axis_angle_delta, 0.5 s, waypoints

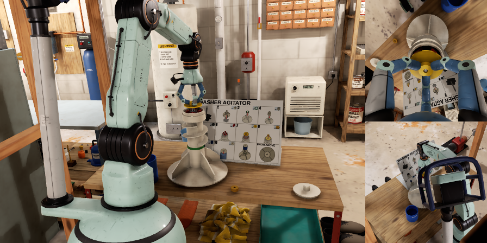R 422 -87 1043, -4 0 -100, 91 41 -3, 23, tips 0 -20 132, 17 9 131, -17 9 131. Base. Camera -772 -386 1409, 90 26 -33, 26 -96 -7

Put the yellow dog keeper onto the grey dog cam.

position: 0.0 0.0 -1.2; gripper: 0.8; thumb: 0.0 0.4 -0.3; index: -0.6 -0.2 -0.3; middle: 0.6 -0.3 -0.3
